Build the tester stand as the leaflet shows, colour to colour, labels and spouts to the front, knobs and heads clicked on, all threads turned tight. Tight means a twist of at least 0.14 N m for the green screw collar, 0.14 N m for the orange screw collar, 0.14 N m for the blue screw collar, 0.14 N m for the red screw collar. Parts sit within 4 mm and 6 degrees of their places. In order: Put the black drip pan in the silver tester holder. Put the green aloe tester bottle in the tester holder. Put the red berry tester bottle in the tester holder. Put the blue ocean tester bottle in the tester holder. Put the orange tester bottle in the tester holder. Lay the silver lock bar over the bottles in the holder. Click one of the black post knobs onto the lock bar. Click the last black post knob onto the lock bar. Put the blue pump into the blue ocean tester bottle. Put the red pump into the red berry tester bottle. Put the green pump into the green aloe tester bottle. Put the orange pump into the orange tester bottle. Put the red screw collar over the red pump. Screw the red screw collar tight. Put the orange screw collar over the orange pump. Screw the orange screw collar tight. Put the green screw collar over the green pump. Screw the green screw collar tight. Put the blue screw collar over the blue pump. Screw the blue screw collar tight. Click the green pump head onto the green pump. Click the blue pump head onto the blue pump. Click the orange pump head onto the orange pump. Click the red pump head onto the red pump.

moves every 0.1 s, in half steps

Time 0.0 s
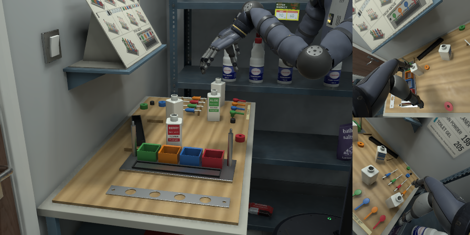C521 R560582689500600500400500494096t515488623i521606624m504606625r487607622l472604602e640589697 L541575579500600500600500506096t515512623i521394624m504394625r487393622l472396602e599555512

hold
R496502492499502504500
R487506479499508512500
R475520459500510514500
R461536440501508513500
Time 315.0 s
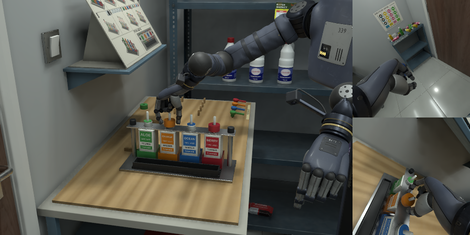C521 R495608542500600501411500545022t501520625i529568626m506545569r490542562l479540556e546576605 L561598406475597497544514589000t515463624i517443626m506456574r490460566l479461560e658537401

Rt494510500i506491499
Rt504513500i497488498
Rt510516499i492485496
Rt512510500
Rt512509500i493489497
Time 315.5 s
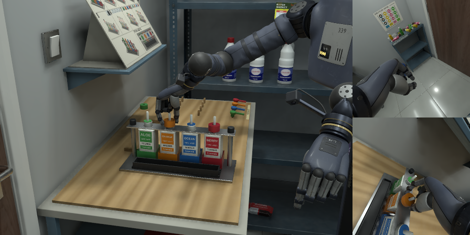C521 R495608542500600501411500545011t499527625i531561625m506545569r490542562l479540556e546576605 L561598406475597497544514589000t515463624i517443626m506456574r490460566l479461560e658537401

Rt513508499i493489496
Rt513509498i492489496
Rt513510498i491489496
Rt513512497i491489495
Rt513513497i492488496
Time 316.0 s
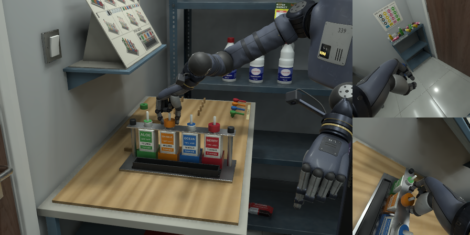C521 R495608542500600501411500545019t508521625i523565626m506545569r490542562l479540556e546576605 L561598406475597497544514589000t515463624i517443626m506456574r490460566l479461560e658537400

Rt512515497i494488496
Rt510516496i496487496
Rt503501500i496501500
Rt501498499i498504500
Rt500497499i499505500
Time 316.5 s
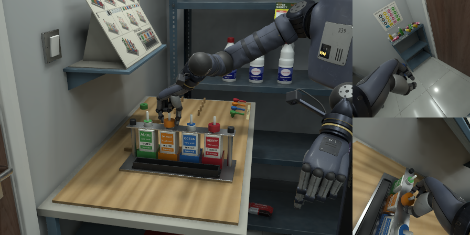C521 R496608542500600501411500545024t515518625i515569626m506545569r490542562l479540556e546576605 L561598406475597497544514589000t515463624i517443626m506456574r490460566l479461560e658537401

Rt497498500i503504500
Rt490500500i509501500
Rt484504500i515496500
Rt484508500i516493500
Rt490509500i509492500
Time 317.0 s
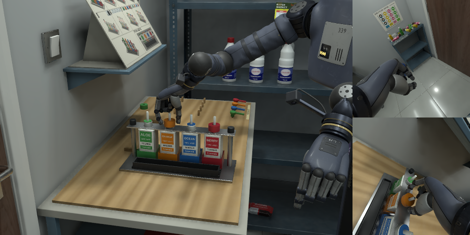C521 R495608542500600501411500545020t498521625i532567626m506545569r490542562l479540556e546576605 L561598406475597497544514589000t515463624i517443626m506456574r490460566l479461560e658537401

Rt500512500i500489499
Rt508515499i493486497
Rt511515499i492485496
Rt513509500i493488496
R500500500t513508500i493489496
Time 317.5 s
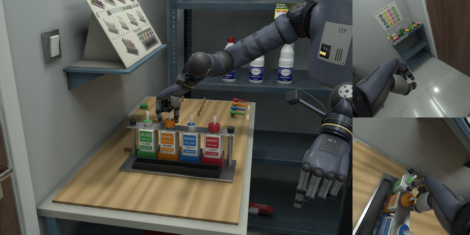C521 R495608542500600501411500545011t500527625i531562626m506545569r490542562l479540556e546576605 L561598406475597497544514589000t515463624i517443626m506456574r490460566l479461560e658537400

Rt513508499i492489496
Rt513510498i491489495
Rt514511497i492489495
Rt513512497i492488495
Rt513514497i494488496
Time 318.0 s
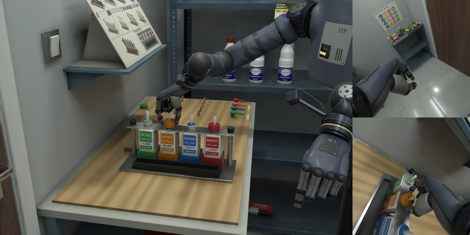C521 R495608542500600501411500545019t509521625i521566626m506545569r490542562l479540556e546576605 L561598406475597497544514589000t515463624i517443626m506456574r490460566l479461560e658537400

Rt512515497i495487496
Ri497487496
Rt503499499i497503500
Rt501496499i499506500
Rt499496499i501506500
